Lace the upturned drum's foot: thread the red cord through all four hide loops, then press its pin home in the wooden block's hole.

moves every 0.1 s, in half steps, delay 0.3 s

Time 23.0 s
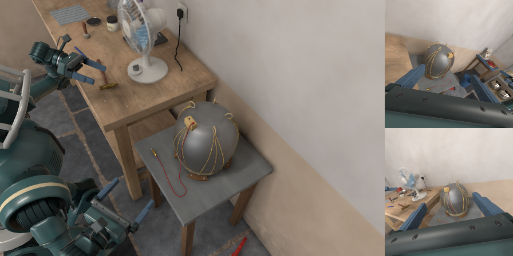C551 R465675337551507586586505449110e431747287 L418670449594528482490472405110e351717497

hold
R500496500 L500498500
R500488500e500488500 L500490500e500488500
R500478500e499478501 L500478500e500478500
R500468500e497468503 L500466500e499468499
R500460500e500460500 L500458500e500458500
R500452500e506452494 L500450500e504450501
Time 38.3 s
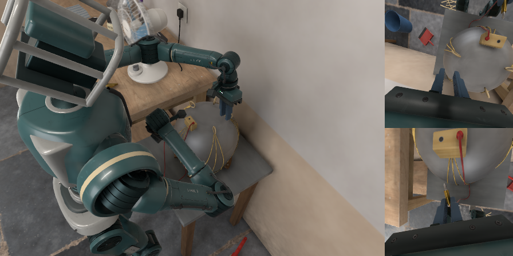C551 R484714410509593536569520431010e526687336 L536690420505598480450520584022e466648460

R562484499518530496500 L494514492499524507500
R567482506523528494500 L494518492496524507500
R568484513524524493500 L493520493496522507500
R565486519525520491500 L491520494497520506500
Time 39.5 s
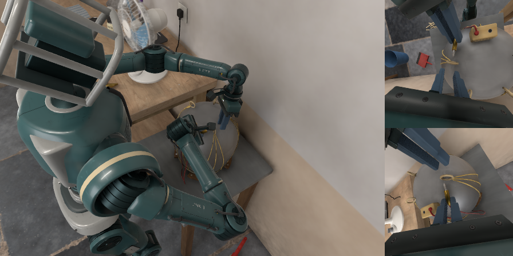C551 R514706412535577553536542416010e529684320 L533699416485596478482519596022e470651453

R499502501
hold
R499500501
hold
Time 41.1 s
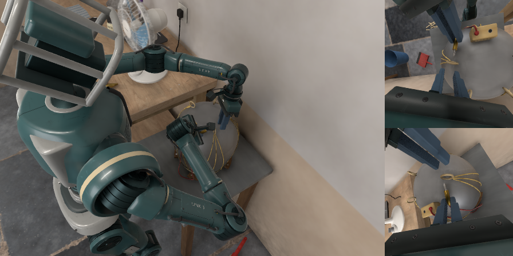C551 R514706412535577553536542416010e529684320 L533699416486596478481519596022e470651453

R506504500 L499504499
R511508503 L499506499
R518508504 L497510500
R524508504500502500500 L494512500
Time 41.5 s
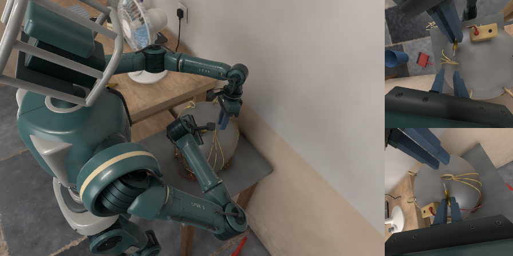C551 R514706412534577553536542416010e529684320 L533699416486596478481519596022e470651453

R526504505 L494512500
R526498505 L496510499
R524492507 L494510497
R524492507 L494512497
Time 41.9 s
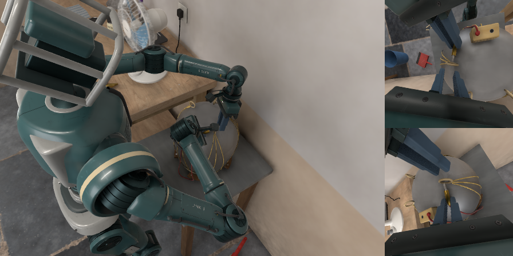C551 R518708413535577553535542416010e530683318 L532701416486596478481519596022e469652453

R520494505 L496510499
R513496504 L497506500
hold
hold
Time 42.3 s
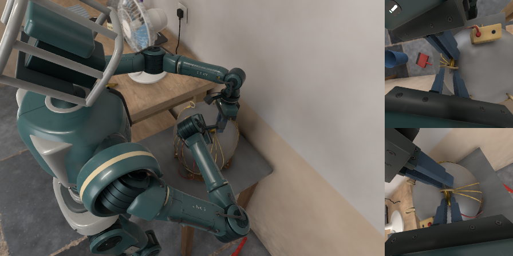C551 R523707415535577553535542416010e531682318 L531703416486596478481519596022e469654454

L500500500500500500478
hold
hold
R500500500
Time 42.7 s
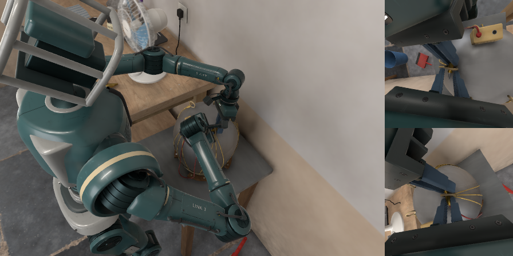C551 R524707415535577553535542416010e531682318 L531704416486596478481519596021e469654454

hold
hold
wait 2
R500500500500500500512
hold
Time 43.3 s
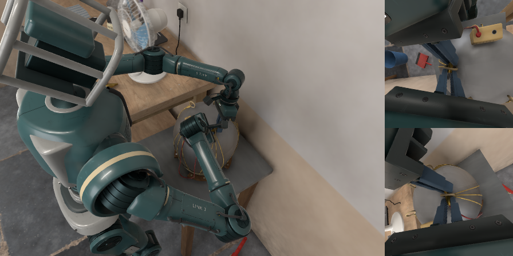C551 R524707415535577553535542416010e531682318 L531704416486596478481519596010e468654454

hold
hold
R497496497 L504498501
R493490493 L513496504
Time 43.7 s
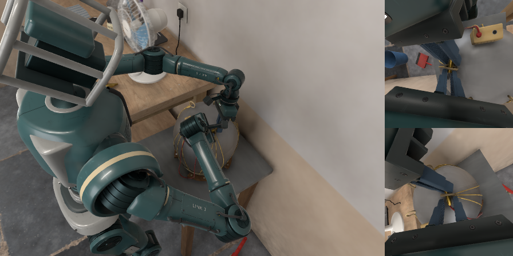C551 R524707415535577553535542416022e531682318 L531704416486596478481519596010e469654454

R491480492499496499500 L521492507
R491472492499490496500e513478498 L528490508500498500500
R494468497497484494500 L530488512500488500500
R500470506496480493500 L527488515497476500500
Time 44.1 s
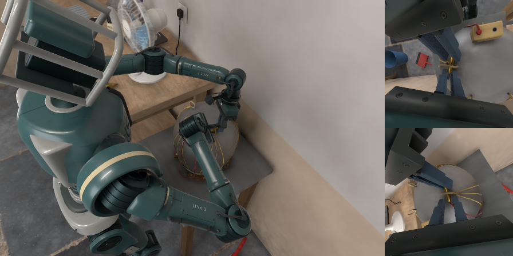C551 R523704414535577553536541416022e531681318 L533703416485596478481519596010e470653452

R506474508496478490500 L521488518497470500500
R513482510496478490500 L514492520496466501500
R517488508497478492500 L510492518496466501500
R523494508496478493500 L509494517496466501500
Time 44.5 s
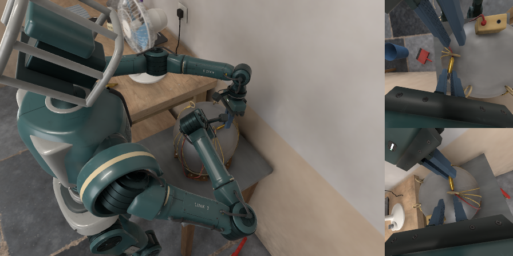C551 R523698414531577556550537422022e534675317 L539700420488596474467521592010e472650449

R526498505494478492500 L510492515497466500500
R528502505496478490500 L509492517496466499500
R527502507496476490500 L509492517494466500500
R527502507496478490500 L510494518496464501500
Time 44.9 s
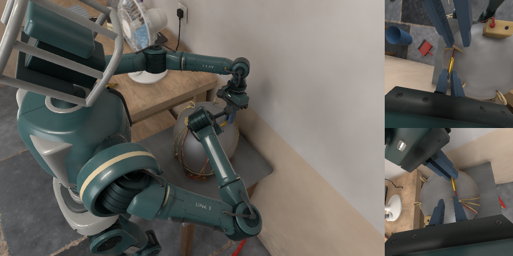C551 R528696416526577559564531430022e536671315 L541699423495595469444523580010e470651452

R530504507497478492500 L510494515496470501500
R531504508496478493500 L506494511497480500500
R527504507496480493500 L503496506500488500500
R520504505497486494500 L503500503500494500500
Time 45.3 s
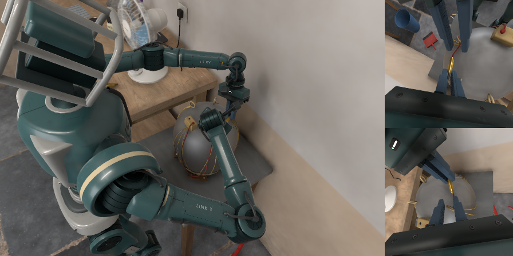C551 R534697418521576561577525442022e537668312 L543697427502594466426525563010e468651457

R511504503499492496500
L500500500
hold
hold
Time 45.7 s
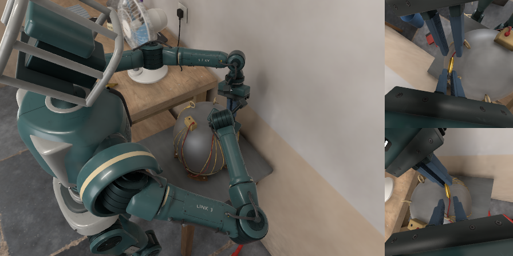C551 R538697419518577561584520450022e538667312 L544697428504594465423525558010e467651457

hold
hold
hold
hold
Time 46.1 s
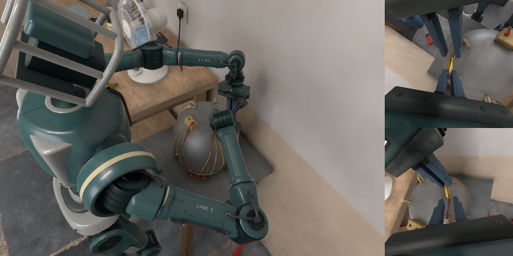C551 R538697419518577561585520451022e538667312 L544697428504594465423525558010e467651457

hold
hold
hold
hold
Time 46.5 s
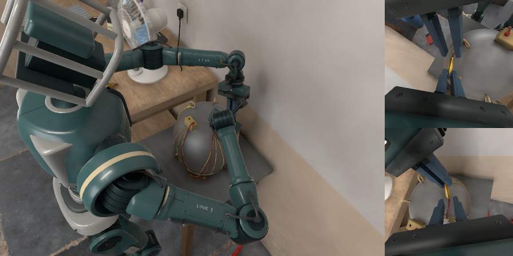C551 R538697419518577561585520451022e538667312 L544697428504594465423525558010e467651457

R501504504
R504508510
R504512516499500501500
R506514517
R506510514499500501500
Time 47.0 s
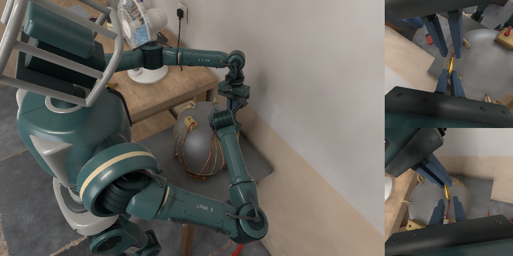C551 R539698420518577561585520450022e538667313 L544697428504594465423525558010e467651457

R503506508
R501502504
hold
hold
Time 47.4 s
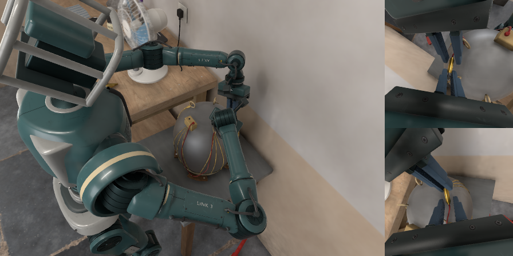C551 R540700423517578561584521450022e538668316 L544697428504594465423525558010e467651457

R500500500500500500478
hold
hold
hold
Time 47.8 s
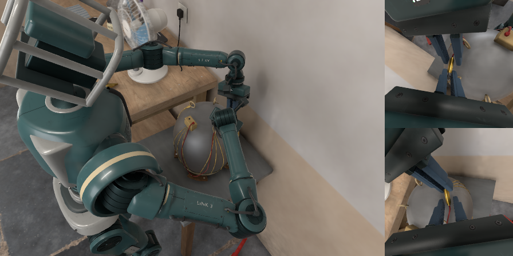C551 R540701423517578561584521450017e538668316 L544697428504594465423525558010e467651457

hold
hold
L500500500500500500512
hold
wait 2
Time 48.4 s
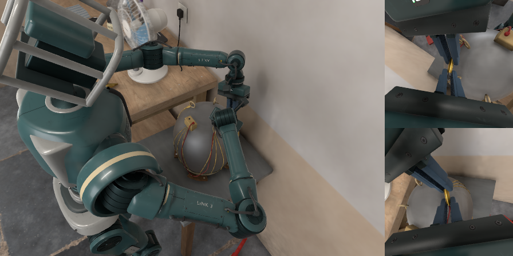C551 R540701423517578561584521450010e538668316 L544697428504594465423525558010e467651457

R500502500500496500500 L501496504500498500500
R503502500500490503500 L502488513501496501500
R504506499499482507500 L502484521501488504500
R504508499499474510500 L502488527503476506500
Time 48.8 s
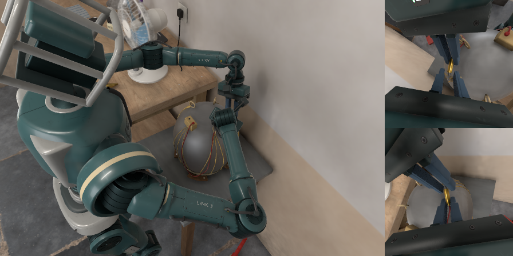C551 R540701423517578561585520451010e538668316 L544697428504594465423525558022e467651458

R504510499502470510500 L499494527504470507500
R506510497502470510500 L497500523504468507500
R506512497500470511500 L496504521503466508500
R504514499500470511500 L496508521503466508500
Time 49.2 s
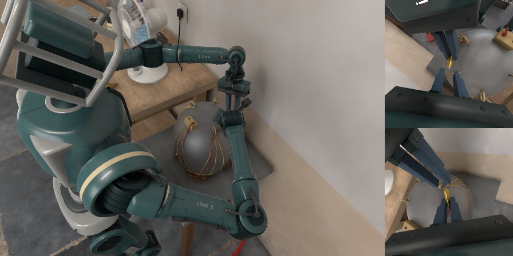C551 R541702423503578562590525464010e538667314 L544694433506594468415522548022e467649459

R504518499500470508500 L499514518504468507500
R504522496500470508500 L499522518504468507500
R503518497500474508500 L499524516504472507500
R501514499501482507500 L499520510503480506500
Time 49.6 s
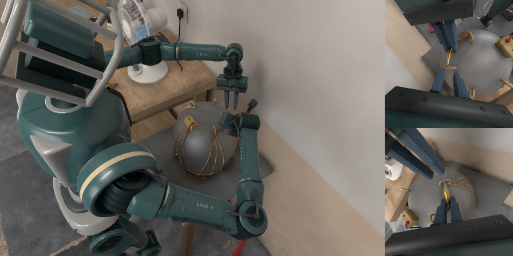C551 R542705422483577562593533485010e538668316 L543695437507596472405515526022e465649462

R500508500501490504500 L501512504500490503500
L501506501500496500500
hold
hold
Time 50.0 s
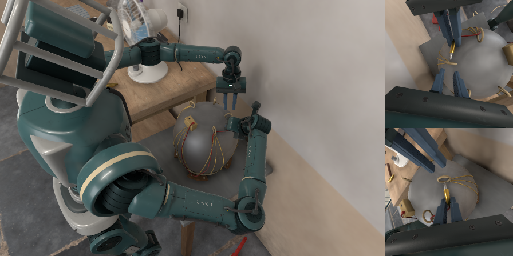C551 R542708422468575559592538501010e537670319 L543700440508597475401510509022e465651462

hold
hold
hold
R501500499499498499500
hold
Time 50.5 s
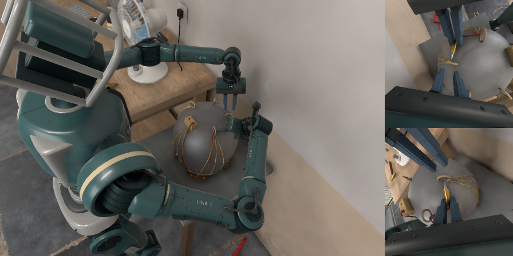C551 R542708422468574559592539502010e537670319 L543700440508597475401511508022e464651462

R501500499500500500500
hold
R500500500
hold
R500500508497498500500 L499502499
